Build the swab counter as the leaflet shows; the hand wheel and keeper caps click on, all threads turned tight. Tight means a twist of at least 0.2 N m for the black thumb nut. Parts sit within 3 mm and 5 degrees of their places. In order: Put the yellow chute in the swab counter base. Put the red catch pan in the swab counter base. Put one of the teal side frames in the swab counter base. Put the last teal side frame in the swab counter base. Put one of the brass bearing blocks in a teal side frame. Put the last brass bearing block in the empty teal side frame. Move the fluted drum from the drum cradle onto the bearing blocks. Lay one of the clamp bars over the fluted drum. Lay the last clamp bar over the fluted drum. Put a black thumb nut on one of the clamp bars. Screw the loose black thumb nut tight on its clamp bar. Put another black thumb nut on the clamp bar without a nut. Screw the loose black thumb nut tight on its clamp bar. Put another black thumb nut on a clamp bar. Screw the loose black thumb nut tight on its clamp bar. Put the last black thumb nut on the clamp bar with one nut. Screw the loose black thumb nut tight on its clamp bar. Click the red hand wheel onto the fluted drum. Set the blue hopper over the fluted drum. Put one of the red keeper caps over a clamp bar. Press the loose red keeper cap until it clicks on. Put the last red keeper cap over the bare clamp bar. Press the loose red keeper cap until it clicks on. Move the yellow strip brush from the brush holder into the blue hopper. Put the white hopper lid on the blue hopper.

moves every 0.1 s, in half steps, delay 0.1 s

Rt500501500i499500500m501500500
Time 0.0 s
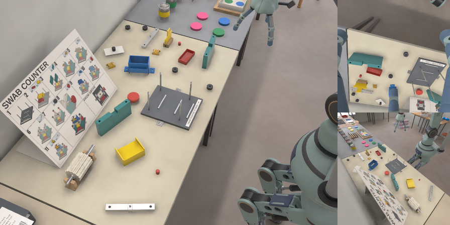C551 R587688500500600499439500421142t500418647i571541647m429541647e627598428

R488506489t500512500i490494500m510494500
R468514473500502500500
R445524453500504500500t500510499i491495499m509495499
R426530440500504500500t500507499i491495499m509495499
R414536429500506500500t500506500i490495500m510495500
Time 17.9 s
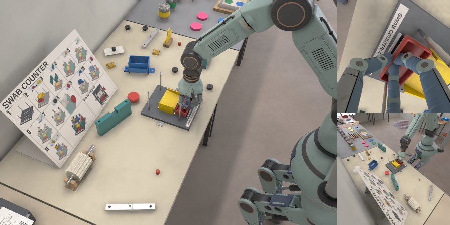C551 R525745455501600499408501539000t500490647i506504646m494504646e584622437

hold
Rt500514492i488488490m511489491
R502504499500498500500
R502508499500496500500
R502510499
R500510500
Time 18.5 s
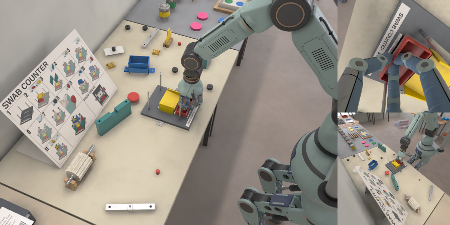C551 R525747455500600499407501537000t500490647i506503646m494503646e583623437

R500512500
R500510500
Rm510489492
R500502500
hold
R500500500
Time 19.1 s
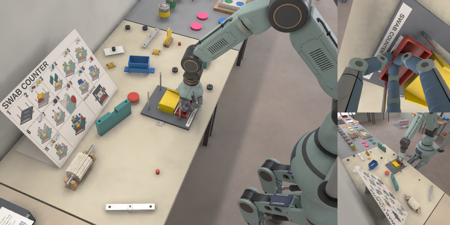C551 R525749455501600499407501537000t500490647i506503646m494503646e582624437

Rt500511494i491491493m508492494
Rt500504498i497497498m503497498
Rt500499500i501501500m499501500
Rt500497500i503501500m497501500
Rt500495500i504502500m496502500
Rt500492500i509504500m491505500
Rt500495500m491505500
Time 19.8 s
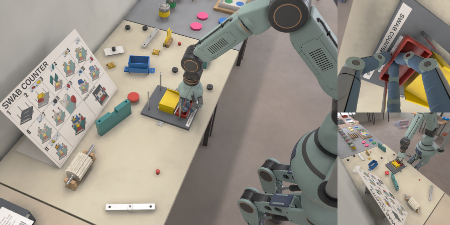C551 R525749455500600499407501537011t500484647i510506646m489506646e582624437

Rt500498500m494503501
R500496500i502501501m498501501
R500480500
R500460500
R500438500
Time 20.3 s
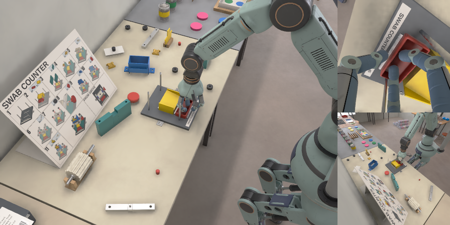C551 R525744455500600499407501537021t500481647i516509647m484509647e584621436

R500424500499500498500
R500428500
R500444500
R498468501
hold
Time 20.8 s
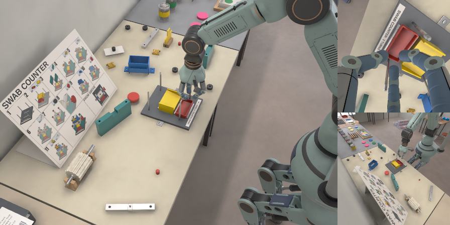C551 R525728455501600499407501537021t500481647i516509647m484509647e591615434

R500502500
hold
R501496502t500495500i505503500m496502500
R502478506t500487500i512507500m488507500
R503460516
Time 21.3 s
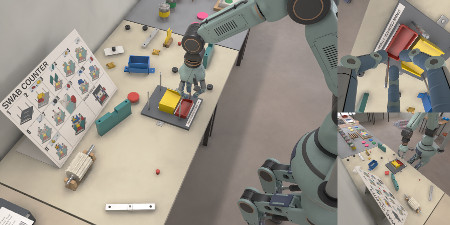C551 R525726456501600499407501537030t500476647i520511647m480511647e592614434

R505454542500498500500
R508458569
R513476592500498500500
R519492610
R523506610502498499500
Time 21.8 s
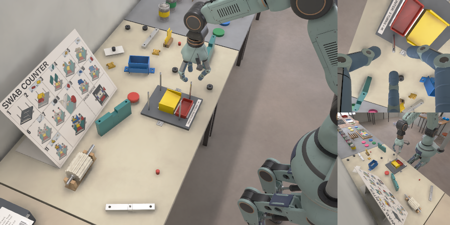C551 R528718476501600499407501536047t500469647i528516647m472516647e595615440

R525516610
R535526608502498499500
R543534606
R544532602503496501500
R542526602
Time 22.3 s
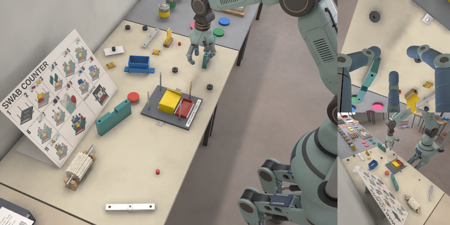C551 R538725505501600499406501533048t500469647i528516647m472516647e594623454

R540522605502498499500
R541522607
R539522601500498500500
R534520590
R525516570
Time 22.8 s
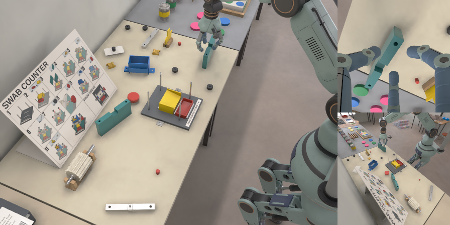C551 R548730533501600499405501532048t500469647i528516647m472516647e595635469

R517512547
R509508522
R502502508
hold
hold
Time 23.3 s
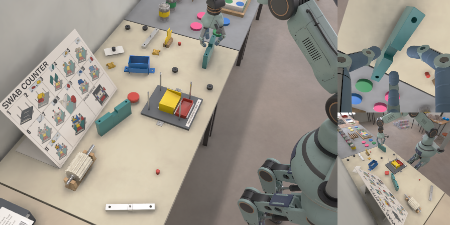C551 R550732540501600499405501532048t500469647i528516647m472516647e596639473

R497526499503500501500
R497550499
R497548499
R500534500
R500520500
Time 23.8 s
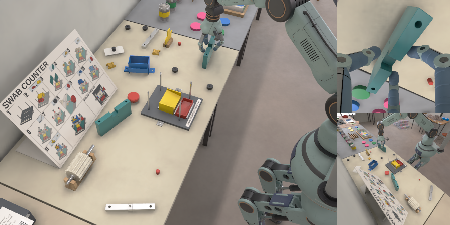C551 R550742539500600500405500532048t500469647i528516647m472516647e595642475

hold
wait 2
Rt500506500i495497500m506497500
hold
Rt500506500i495497500m506497500
Rt500506500i495497500m506496500
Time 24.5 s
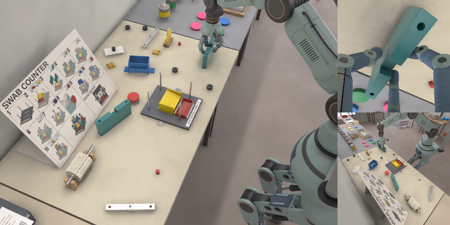C551 R550742539500600500405500532038t500474647i524513647m477514647e594643475

Rt500506500i495497500m506496500
Rt500506500i495497500m506496500
Rt500501499i495497499m506496499
R500500500t500500499i499500499m507496499
Rm507495499
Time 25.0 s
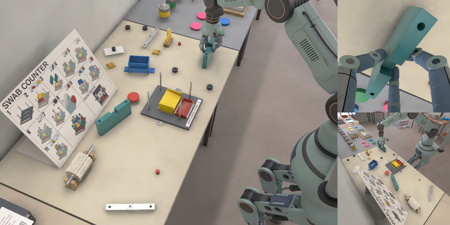C551 R550742539500600500405500532026t500477647i518511647m483511648e594643475

Rm506495499
Ri500499500m502497498
Rt500514494i486491493m515490490
Rt500526487i472484482m528482478
Rt500533480i466480472m534478468
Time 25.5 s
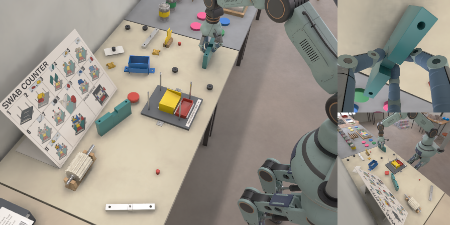C551 R550742539500600500405500532017t500478647i513509644m492508645e594643475

R499488498500502500500t500532481i474482477m527479473
R496466495500508500500
R488444477500520500500m526479473
R475432449498538501500
R459426427498556501500
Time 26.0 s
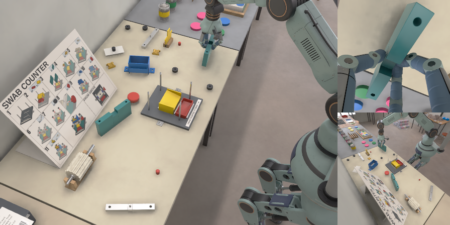C551 R548734536500600500409500542012t500479646i507508642m497508643e595636470

R452430417497566499500
R446440412497572499500
R442452414497576499500
R441460414497576499500
R439462410498578501500
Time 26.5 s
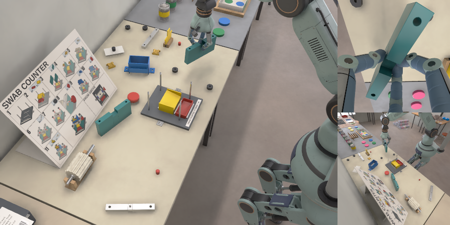C551 R534718513501600499454501589012t500479646i507508642m497508643e592626456

R440464406498576501500
R441468402497576499500
R442474407497568499500
R446480410498558501500
R458492429498544501500
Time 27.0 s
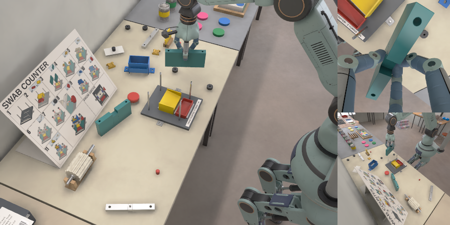C551 R518710487501600498520502598012t500479646i507508642m497508643e588622444

R472506452498528501500
R484512476498514501500
R495506491498506501500
hold
hold
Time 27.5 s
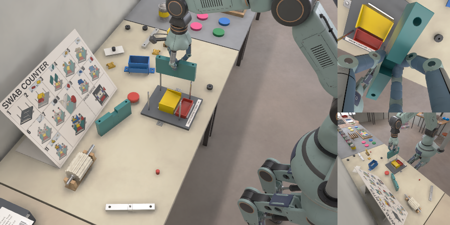C551 R512711478500600497538503592012t500479646i507508642m497508643e586622442

hold
R501500502498508501500
R503500503497514503500
R503500503499510503500
R503498501
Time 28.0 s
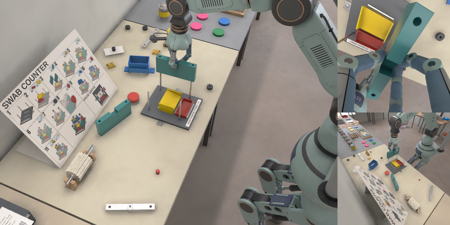C551 R513712478499600496544504590012t500479646i507508642m497508643e587622443

hold
hold
R500500500
R500504500
R500508500
R500510500
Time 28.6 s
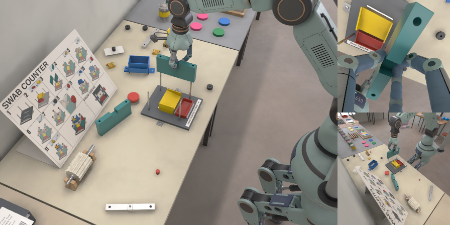C551 R513712478499600496544504590012t500479646i507508642m497508643e587622443

R500508500
R501504497
R501502497
R502500499
R503500501
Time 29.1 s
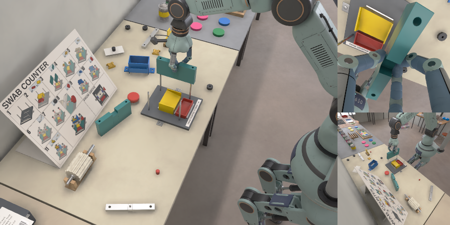C551 R513714478499600496544504590012t500479646i507508642m497508643e587622443

R501500502
R498502501
R500506500
R500510500
R500510500
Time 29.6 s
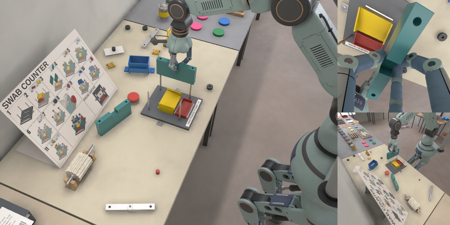C551 R513715478499600496544504590012t500479646i507508642m497508643e586623443

R500510500
R500508500
R500506500
hold
hold
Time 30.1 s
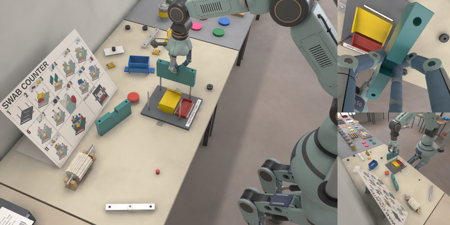C551 R513718478499600496544504590012t500479646i507508642m497508643e585624443

hold
R502520499
R502544499
R500562500
R500568500
